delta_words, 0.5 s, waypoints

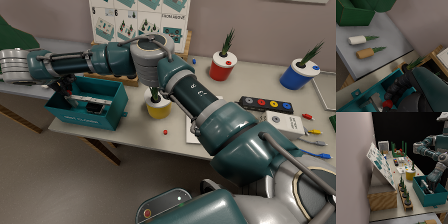R -393 437 376, 0 100 0, -24 0 97, 10, tips 15 34 125, 23 58 125, 7 59 125, -10 41 61, -21 40 55. Base. Head -22 57. Camera 555, 0 84 54, 100 0 0

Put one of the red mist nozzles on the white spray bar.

R right 2 down 11 near 1 close 10t500505498i499497499m500498499r500500500l500500500 B500500500 E500500
